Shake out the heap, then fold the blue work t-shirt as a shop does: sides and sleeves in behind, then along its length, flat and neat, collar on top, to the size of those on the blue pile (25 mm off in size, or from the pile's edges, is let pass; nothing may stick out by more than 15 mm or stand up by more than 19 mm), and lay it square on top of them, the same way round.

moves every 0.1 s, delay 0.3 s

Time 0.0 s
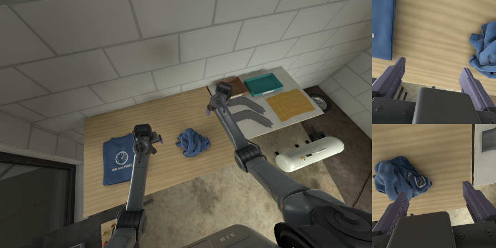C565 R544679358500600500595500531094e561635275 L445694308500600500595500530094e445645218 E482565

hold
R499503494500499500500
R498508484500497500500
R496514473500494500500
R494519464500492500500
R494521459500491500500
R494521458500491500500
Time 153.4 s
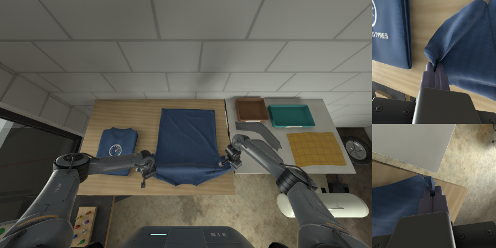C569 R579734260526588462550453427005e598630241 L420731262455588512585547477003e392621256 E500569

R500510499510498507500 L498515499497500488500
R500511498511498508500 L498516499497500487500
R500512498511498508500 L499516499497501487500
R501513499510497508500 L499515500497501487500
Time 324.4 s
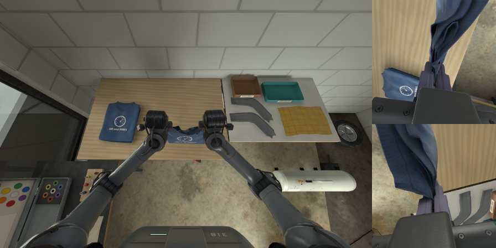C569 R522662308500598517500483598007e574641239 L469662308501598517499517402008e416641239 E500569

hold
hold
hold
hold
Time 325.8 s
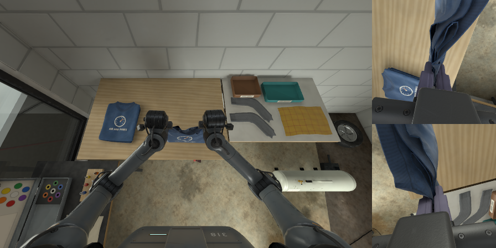C569 R522662308500598517500483598007e574641239 L469662308501598517499517402008e416641239 E500569

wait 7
B501501500
B500506500
B500513499
B499521498
B499529498
B499536498
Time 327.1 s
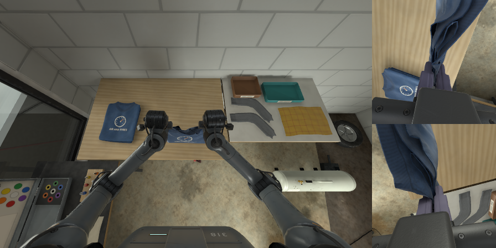C569 R522662308500599517500483598007e574641239 L469662308501598517499517402008e416641239 E500569

B499542497
B499547497
B498552497
B498557496
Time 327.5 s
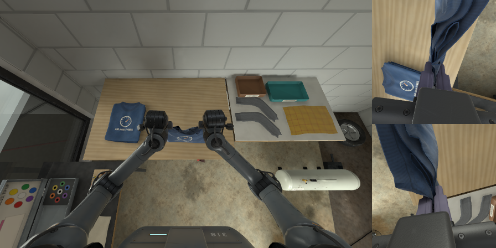C569 R522662308500598517500483598007e574641239 L469662308500598517499517402008e416641239 E500569

B498561496
B498565496
B498568495
B498569495
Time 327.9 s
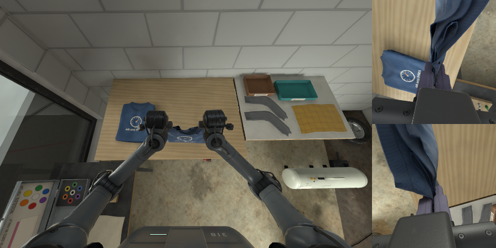C569 R522662308500598517500483598007e574641239 L469662308500598517499517402008e416641239 E500569

B498570495
B498570495
B498569496
B498568496
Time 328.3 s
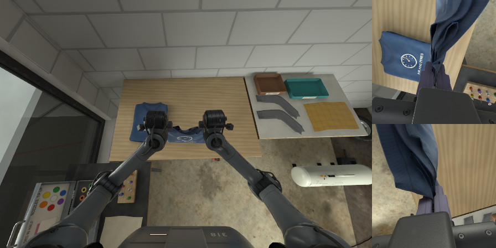C569 R522662308500598517500483598007e574641239 L469662308501598517499517402008e416641239 E500569

B499566496
B499564495
B498560496
B498555496
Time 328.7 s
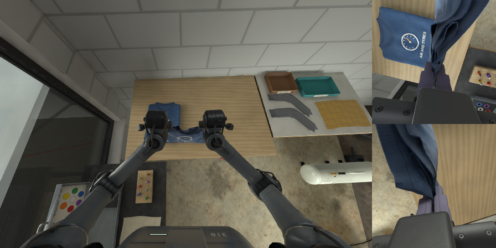C569 R522662308500599517500483599007e574641239 L469662308500598517499517402008e416641239 E500569

B498550497
B499545497
B499539497
B499532498
